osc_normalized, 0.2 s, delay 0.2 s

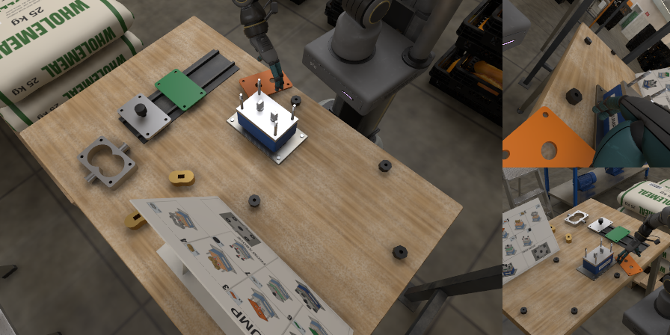R 362 -43 899, 1 2 -100, 19 98 2, 81, tips 13 -21 98, 18 102 97, 3 102 97. Base. Camera 781 448 1603, -25 -36 -90, -79 61 -2

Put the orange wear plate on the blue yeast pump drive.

[-0.002, 0.001, -0.053, 0.000, 0.000, 0.000, -1.00, 0.000, 0.019, 0.014, 0.000, 0.000, 0.000, 0.000, 0.000, 0.000, 0.000, 0.000, 0.000]
